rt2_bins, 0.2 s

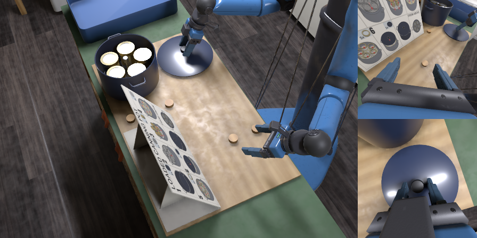R 404 -307 57, 41 -11 -91, -26 -97 0, 50. L 461 253 160, 40 -72 -57, -87 -49 1, 86. Base. Camera 941 781 1288, -23 -53 -82, -87 48 -6

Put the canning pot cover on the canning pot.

0 128 128 128 128 128 128 119 128 128 128 128 128 128 22 128 128 128
